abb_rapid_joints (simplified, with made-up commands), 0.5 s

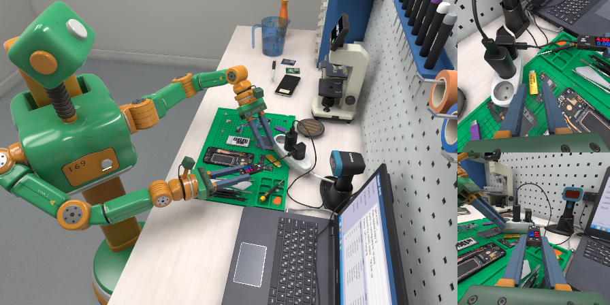R joints 63 -23 -81 60 -126 10 5, 340 345 840, 18 98 -10, 98 -19 0, 24. L joints 110 128 -83 102 -80 76 -23, 267 486 821, 68 3 -73, 6 -100 1, 27. Torso joints 586. Camera 833 9 1514, -61 36 -70, 54 84 -3
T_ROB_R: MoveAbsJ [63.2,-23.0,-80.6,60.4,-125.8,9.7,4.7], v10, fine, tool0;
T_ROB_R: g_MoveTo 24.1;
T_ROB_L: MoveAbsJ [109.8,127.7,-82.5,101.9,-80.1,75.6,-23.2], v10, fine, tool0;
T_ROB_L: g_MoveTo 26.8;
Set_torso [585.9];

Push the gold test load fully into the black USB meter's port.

T_ROB_R: MoveAbsJ [63.0,-22.9,-80.3,60.6,-126.1,9.8,4.7], v10, fine, tool0;
T_ROB_R: g_MoveTo 0.0;
T_ROB_L: MoveAbsJ [109.9,127.3,-85.7,101.9,-81.2,72.6,-22.8], v30, fine, tool0;
